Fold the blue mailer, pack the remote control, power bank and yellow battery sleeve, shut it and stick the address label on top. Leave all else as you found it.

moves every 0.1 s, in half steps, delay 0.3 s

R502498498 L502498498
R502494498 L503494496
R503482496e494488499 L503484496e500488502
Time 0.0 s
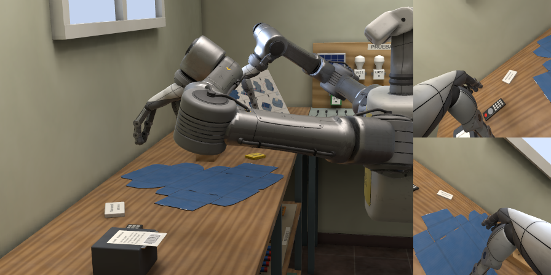C513 R521584712500600500403500525104t509490633i525612635m507613635r489613631e610569752 L472584613500600500597500475104t509510633i525388635m506387635r489387631e498556519

R501468496e494474499 L501468496e500474502
R501452496e492464500 L500454498e499462504
R503450496e492462500 L502450498e499458504
R502454498e494462501 L502454498e500460502
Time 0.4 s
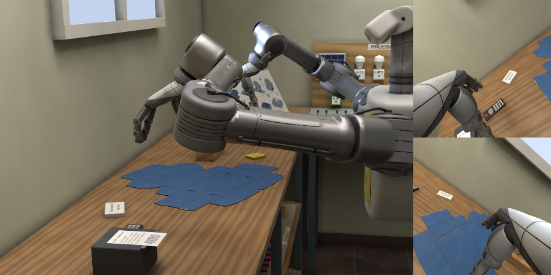C513 R521583712500600500403500525104t509490633i525612635m507613635r489613631e610568752 L472583613500600500597500475104t509510633i525388635m506387635r489387631e498555519

R502460498e496464499 L503458496e500462502
R500462498e494466499 L503462496e500466502
R501466496e494470501 L503466496e498470502
R503460496e496464501 L500462498e498464502
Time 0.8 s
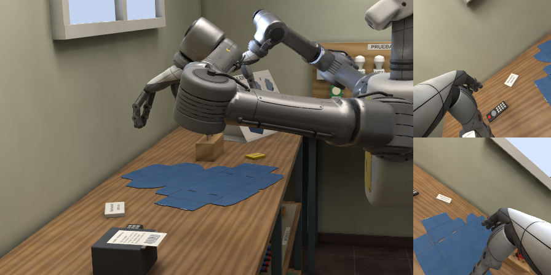C513 R521573712500600500403500525104t509490633i525612635m507613635r489613631e610560752 L472572613500600500597500475104t509510633i525388635m506387635r489387631e498546519

R503454496e496458499 L500456498e498458502
R502450498e496456499 L503452496e500456502
R502456498e496462499 L503458496e500462502
R502462498e496466499 L503462496e500466502
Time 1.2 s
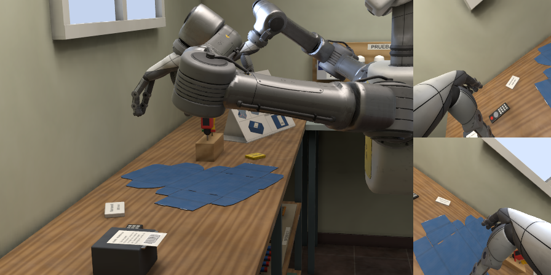C513 R521565712500600500403500525104t509490633i525612635m507613635r489613631e610552752 L472565613500600500597500475104t509510633i525388635m506387635r489387631e498539519

R503466496e494470501 L500466498e498468502
R501472496e498468502 L502470498e498468500
R501484496
L503496496
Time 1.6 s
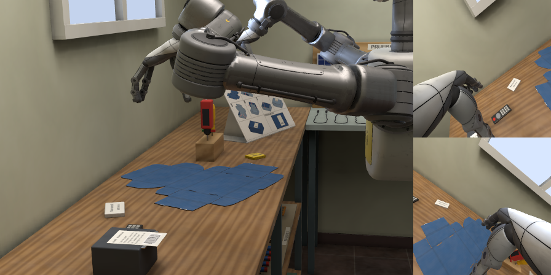C513 R521558712500600500403500525104t509490633i525612635m507613635r489613631e610543752 L472557613500600500597500475104t509510633i525388635m506387635r489387631e498530519

R502498498
hold
hold
L503496496
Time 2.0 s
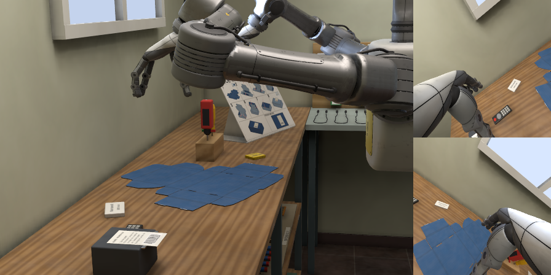C513 R521554712500600500403500525104t509490633i525612635m507613635r489613631e610539752 L472554613500600500597500475104t509510633i525388635m506387635r489387631e498526519

R502498492498500500500
R498504481494496501500
R490514466485492501500e487520502
R484522448475488501500e482528500
R479526429465486501500e476536499
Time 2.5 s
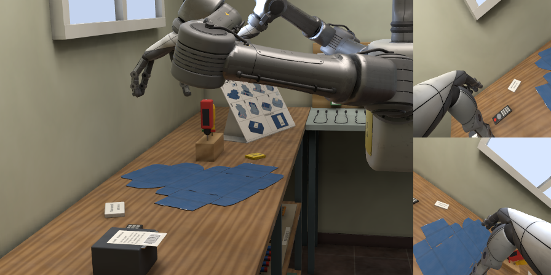C513 R521554712500600499403500525104t509490633i525612635m507613635r489613631e610539752 L472554613500600500597500475104t509510633i525388635m506387635r489387631e498526519

R479528410455482503500e474548499
R478524396444482503500e472560497
R478518384432484503500e473570495
R480506376420486501500e471578490
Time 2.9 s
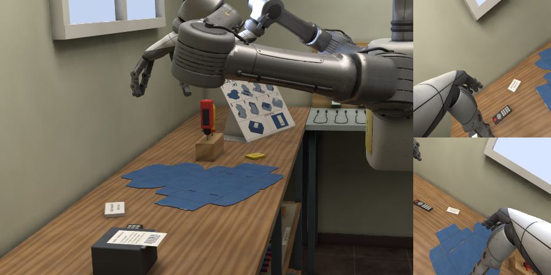C513 R518559701500599484401503517104t509490633i525612635m507613635r489613631e607544752 L472554613500600500597500475104t509510633i525388635m506387635r489387631e498526519

R479490378409490496500e472588486
R475474387398496492500e472600478
R465460408389506486500e473614470
R453452438382514479500e481618464
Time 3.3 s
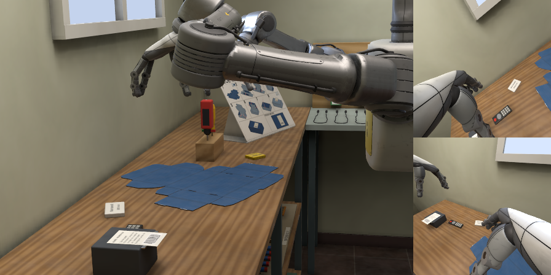C513 R514562681503586449400506505104t509490633i525612635m507613635r489613631e602556751 L472554613500600500597500475104t509510633i525388635m506387635r489387631e498526519

R438454473376522469500e486620456
R420454511370530456500e488616449
R405458548361534440500e486606446
R391478578354532424500e483592444
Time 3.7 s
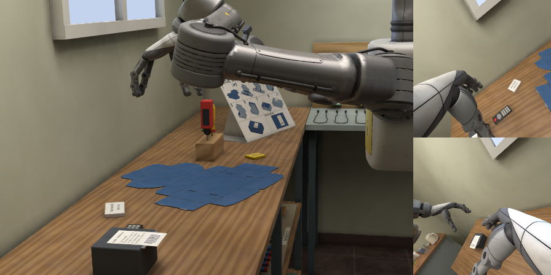C513 R507552657507521403401515497104t509490633i525612635m507613635r489613631e597576746 L472554613500600500597500475104t509510633i525388635m506387635r489387631e498525519

R381526595350530411500e479584441
R379590594352528404500e480580437
R389658578355526396500e483576433
R410720541361524389500e483572431
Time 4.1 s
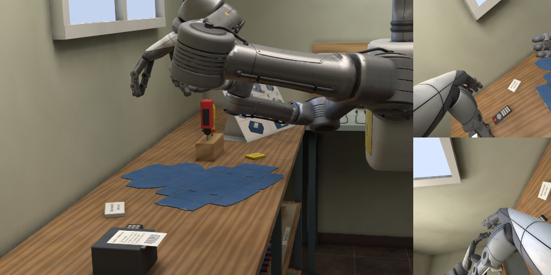C513 R490541663483445418410542491104t509490633i525612635m507613635r489613631e594596736 L472554613500600500597500475104t509510633i525388635m506387635r489387631e498525519

R443756499368524382500e481564429
R469746469374526383500e467544439
R478680469384528398500e447510459
R477604483396534416500e428480482
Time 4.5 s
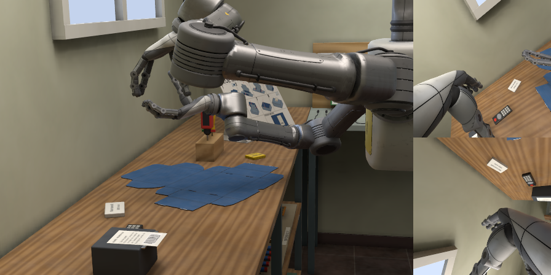C513 R461569686420440507449561439104t509490633i525612635m506613635r489613631e591612723 L472554613500600500597500475104t509510633i525388635m506387635r489387631e498525519

R478554489408538429500e422462493
R485532483417540437500e426458494
R495518475424540440500e432458493
R502508470434540444500e438460492
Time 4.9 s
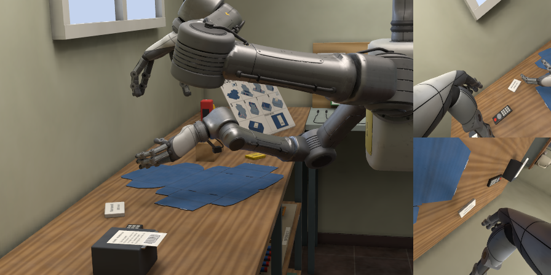C513 R455609683409518539467529410104t509490633i525612635m507613635r489613631e583616714 L472554613500600500597500475104t509510633i525388635m506387635r489387631e498525519

R508500469441538446500e443460491
R511494467448536451500e449464490
R513488466456532455500e455466489
R512486468463528460500e459470490
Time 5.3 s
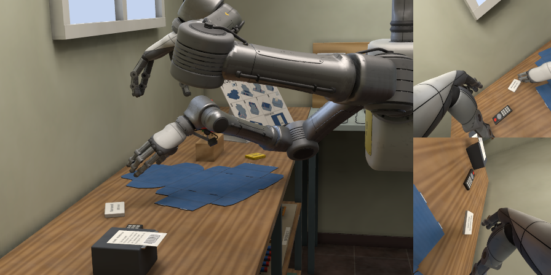C513 R454619678446578531444494417104t509490633i525612635m506613635r489613631e570609712 L472554613500600500597500475104t509510633i525388635m506387635r489387631e498525519

R512484472470524466500e465472491
R511486476477520471500e473478491
R510484480482516476500e477480491
R509488485487512483500e483486493
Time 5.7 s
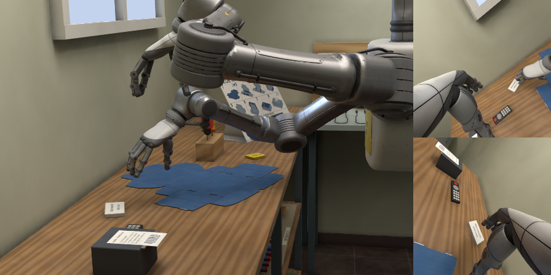C513 R457619670480597511424492435104t509490633i525612635m506613635r489613631e561602711 L472554613500600500597500475104t509510633i525388635m506387635r489387631e498525519

R506492491492508490500e489492496
R505494497497504495500
hold
hold
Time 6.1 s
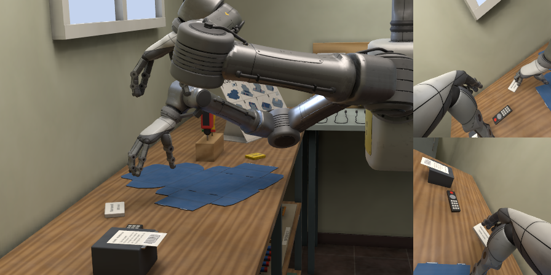C513 R460617666498600499416498446104t509490633i525612635m506613635r489613631e557598710 L472554613500600500597500475104t509510633i525388635m506387635r489387631e498525519

R502498498
hold
hold
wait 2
R504496499
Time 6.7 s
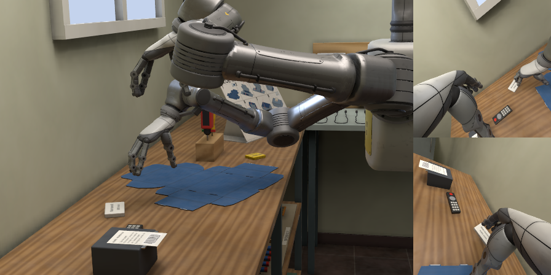C513 R460616665501600497415499447104t509490633i525612635m506613635r489613631e557598710 L472554613500600500597500475104t509510633i525388635m506387635r489387631e498525519

hold
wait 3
B497495500
B491488501
B485478501
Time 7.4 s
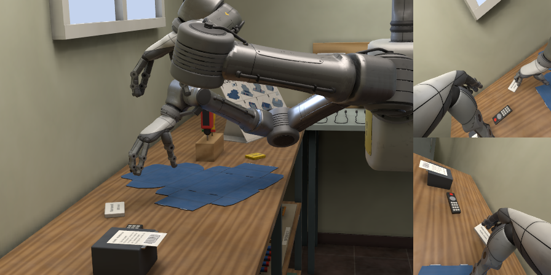C513 R461616665501600497415499447104t509490633i525612635m506613635r489613631e557598710 L472554613500600500597500475104t509510633i525388635m506387635r489387631e498525519

B479470501
B474462502
B469456503
B466451503
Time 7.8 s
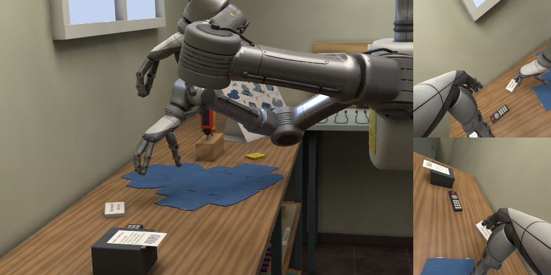C513 R465616669501600498415500447104t509490633i525612635m506613635r489613631e561598713 L477554616501600500597499475104t509510633i525388635m506387635r489387631e502525522

B463447502
B461443502
B459441503
B458440503
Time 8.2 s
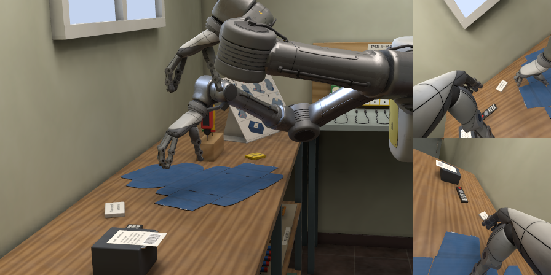C513 R480616681501600498416499446104t509490633i525612635m506613635r489613631e576598727 L492554629501600500597500476104t509510633i525388635m506387635r489387631e519525535

B458441503
B460443503
B463446503
B466451502
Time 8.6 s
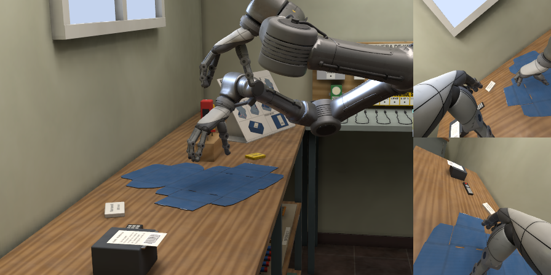C513 R504616701501600497416499446104t509490633i525612635m506613635r489613631e597598745 L516554649500600500597500476104t509510633i525388635m506387635r489387631e541525553

B470457502
B475464501
B480471501
B485478501
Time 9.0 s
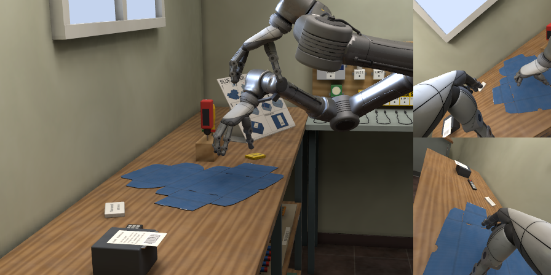C513 R523616718501600497416499445104t509490633i525612635m506613635r489613631e616598763 L536554666500600500597500477104t509510633i525388635m506387635r489387631e562525570

B491487501
hold
hold
hold
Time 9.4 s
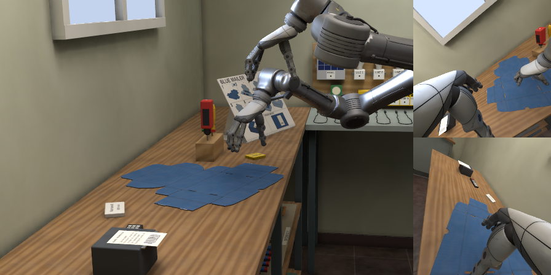C513 R533616726500600497417499445104t509490633i525612635m506613635r489613631e627598773 L546554674500600500597500478104t509510633i525388635m506387635r489387631e573525580

R502498498
hold
hold
hold
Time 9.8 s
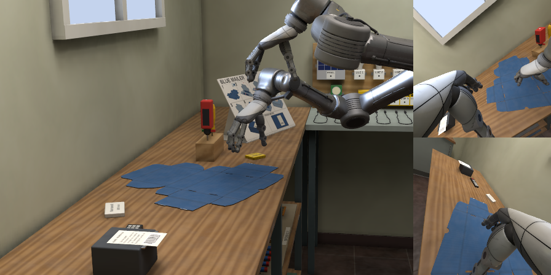C513 R533616726501600497417499445104t509490633i525612635m506613635r489613631e628598774 L545554674501600500597499478104t509510633i525388635m506387635r489387631e574525581

hold
hold
hold
hold
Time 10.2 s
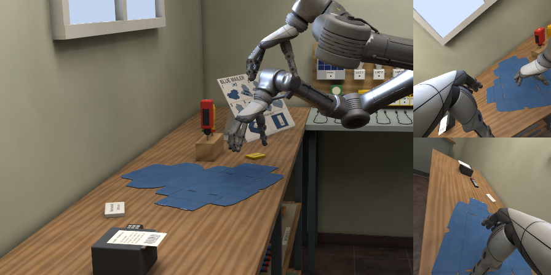C513 R533616727501600497417499445104t509490633i525612635m506613635r489613631e628598774 L546554674500600500597500478104t509510633i525388635m506387635r489387631e574525581

Li499500500m500504500
Li497500500m499525496r499517501
Li494500500m499554477r499546491
Li493500500m500557458r500566460
Lm501535454r501549443
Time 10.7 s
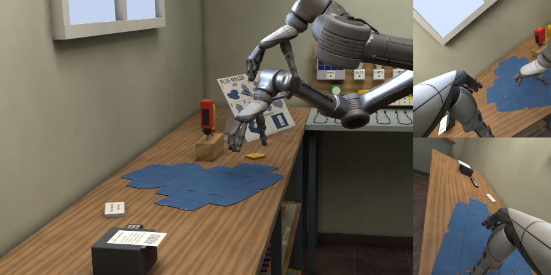C513 R533616726501600497417499445104t509490633i525612635m506613635r489613631e628598774 L546554674500600500597500478104t509510633i524388635m506390635r489387631e574525581

Lm501513471r502522452
hold
Lm500502494
Lr500500498
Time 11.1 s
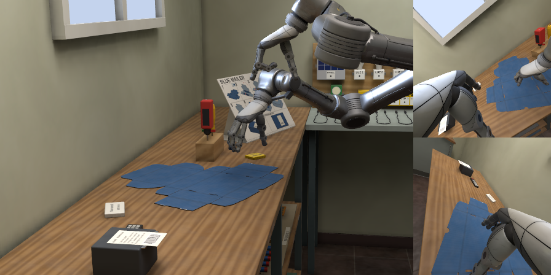C513 R533616726501600497417499445104t509490633i525612635m506613635r489613631e628598774 L546554674500600500597500478074t509510633i517389635m506451590r488456585e574525581

Ri499500500m500496500
Ri497500500m499475496r499483501 Lm500500499
Ri494500500m499446477r499454491
Ri493500500m500443458r500434460
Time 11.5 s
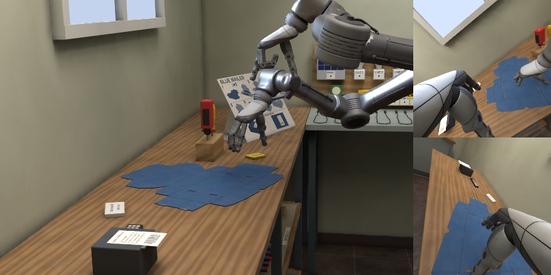C513 R533616726501600497417499445104t509490633i525612635m506613635r489613631e628598774 L546554674500600500597500478073t509510633i517389635m506453581r490457572e574525581

Rm501465454r501450443
Rm501487471r502479452
hold
Rm500498494r500500493
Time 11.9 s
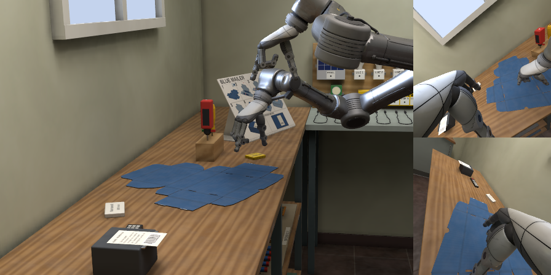C513 R533616726501600497417499445077t509490633i518612634m505553604r488552608e628598774 L546554674500600500597500478073t509510633i517389635m506453580r489457571e574525581

Rr500500498
Le492528511
Le483564523
Le479588533
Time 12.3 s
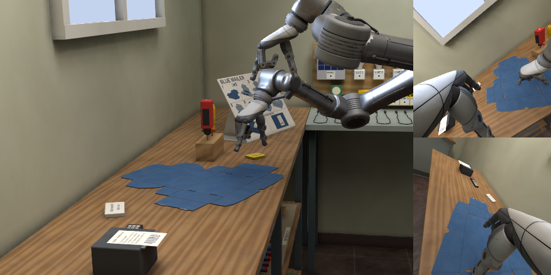C513 R533616726501600497417499445073t509490633i517611635m506547582r489543572e628598774 L546554674500600500597500478073t509510633i517389635m506453580r489457571e574525581

L502500500e482588539
Le485584546
Re496500497 Le491562537
hold
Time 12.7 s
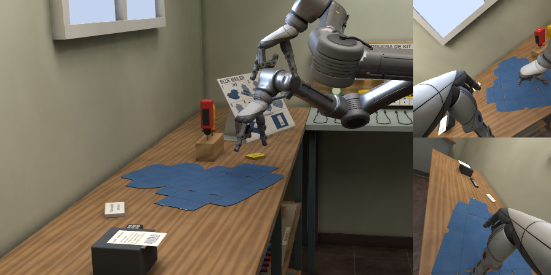C513 R533616727501600497417499445073t509490633i517611635m506547581r489544571e628598774 L546554674501600500597500477073t509510633i517389635m506453580r489457571e572535585

hold
hold
hold
R467524504e497498495 L484540499502514502500t500497501i499501501e507504463
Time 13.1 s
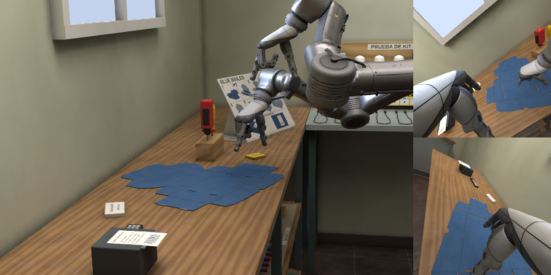C513 R533616727501600497417499445073t509490633i517611635m506547581r489544571e628598774 L546554674500600500597500477073t509510633i517389635m506453580r489457571e570547591

R431550507e463490460 L464580497503528505500t501493501i499505501e515522434
R409564507 L453604493505536505500t502490501i500508501e519552432
R408564502 L451606492505538503500t502489500i500510500e521572445
R411564507 L454608495505538505500t501491500i500510500e523580454
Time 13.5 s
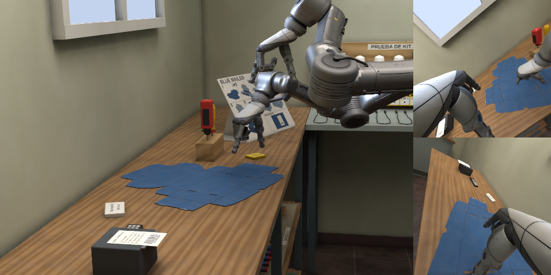C513 R531617727500600497417499445073t509490633i517611635m506547581r489544571e627598773 L545556675500600500597500474072t509510633i517389635m506453580r489457571e571547589

R419558506 L456604497507538505500t502491498i500510497e524574462
R450534504 L458604498507538505500t502491495i500510494
R484512501 L456604495507536505500t503490491i500510491
R500500502 L456602497505536507500t503490490i500509491
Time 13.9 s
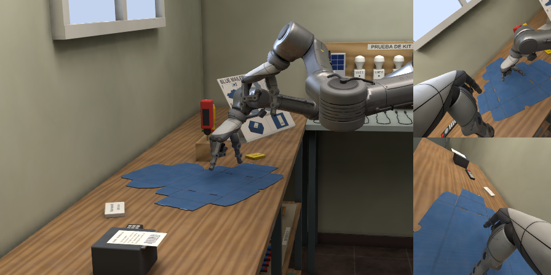C513 R510633729502600497417500444073t509490633i517611635m506547581r489544571e617593761 L534580674497600504585504448052t511496634i516403636m506453580r489457571e574559577

L456602497505538507500t502490493i500509494
L456604497505538505500t500495501i500505500m500500499r500500499
L454606497507536505500t499504502i500499499m501500500r500499500
L454604497507536505500t500502499i500501499m501500500
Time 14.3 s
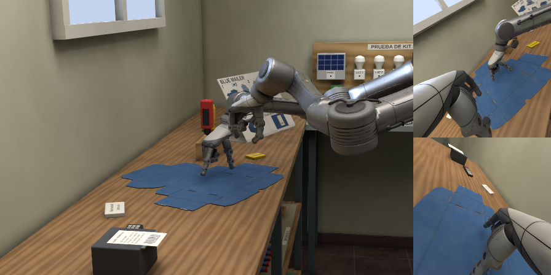C513 R505636729501600497417499445073t509490633i517611635m506547581r489544571e612590755 L525598674496600507571508430033t514484626i516415626m506453580r489457571e579571572

L454604497507536507500i500501498m500500501
L454602497505536507500t501496497m499500500
L458598498505534505500t501496499i500501500
L473560501503522505500t500494499i501507498m500500499r500500499
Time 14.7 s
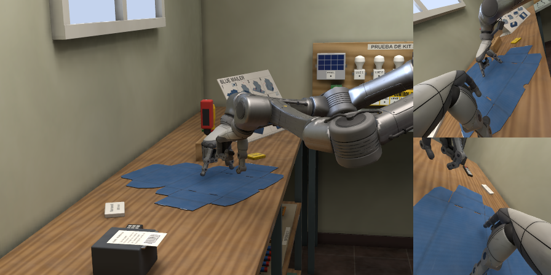C513 R505636729501600498417499445073t509490633i517611635m506547581r489544571e612590755 L514622673495599513548514413030t514482624i517420624m507453580r489456571e581578573

L492522500t500488498i502514496m500500496r500500497
L502498498500502502500t500501500i500499500m501500500r500501500
L504496499t500503501i499494502m500500501
Lt499505501
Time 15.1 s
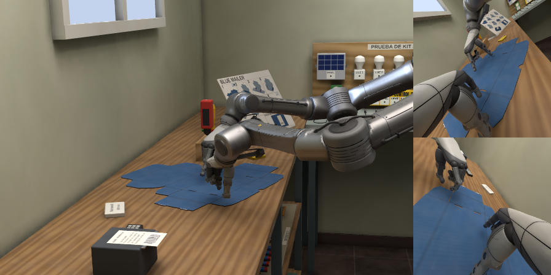C513 R505636729501600498417499445073t509490633i517611635m506547581r489544571e612590755 L507639673495598517530517406022t515477622i517424622m506453580r489456571e580583582

hold
hold
L504496501
R504496499 L506494501
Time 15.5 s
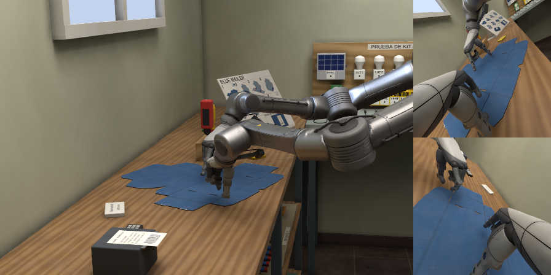C513 R505636729501600497417499445073t509490633i517611635m506547581r489544571e612590755 L507638673495598517529517406024t515477622i517422624m507453580r489457571e580583582

L506496501
hold
hold
hold
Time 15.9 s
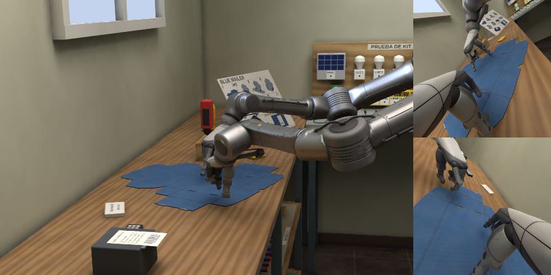C513 R505636729501600497417499445073t509490633i517611635m506547581r489544571e612590755 L507638673495598517529517406024t515477622i517421624m507453580r489457571e579582582

R499520506500504500500
R495542513500510500500
R498550512
R501538504
R504520499
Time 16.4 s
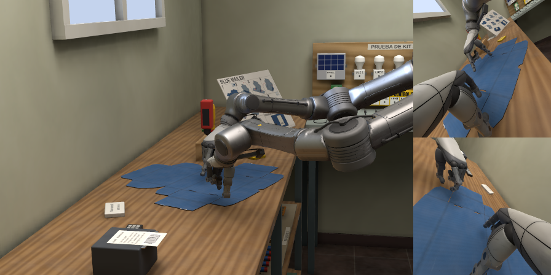C513 R505636729501600497417499445073t509490633i517611635m506547581r489544571e612590755 L507638673495598517529517406024t515477622i517421624m507453580r489457571e580583582

hold
Ri500502499
Rt500502501i500503499
R508518502
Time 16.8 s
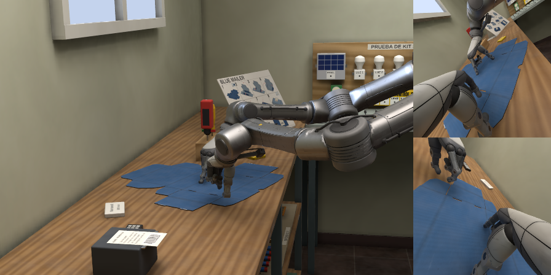C513 R504643731500600498414499448074t509489633i516610635m506547581r489544571e612591753 L507638673495598517529518406024t515477622i517421624m507453580r489457571e580582582

R521520498498496500500t500503501i500504499
R538522493498488500500t500503501i500504499
R564522484498480500500t500502501
R583522480498476500500i501500500
